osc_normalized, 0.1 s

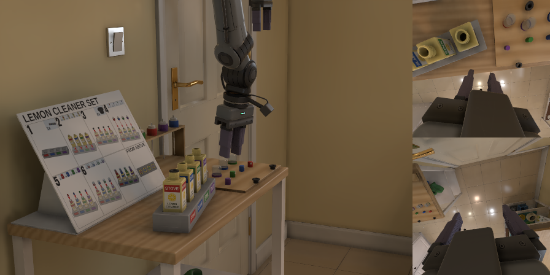R 348 -394 410, 0 0 -100, 0 -100 0, 94. L 149 372 129, 15 -4 -99, -30 -95 0, 35. Base. Camera -477 1834 505, 42 -88 -21, -90 -43 -1

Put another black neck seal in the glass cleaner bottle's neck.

[0.000, 0.000, 0.000, 0.000, 0.000, 0.000, -1.00, -0.015, -0.135, -0.048, 0.010, 0.037, -0.024, 0.27, 0.000, 0.000, 0.000]
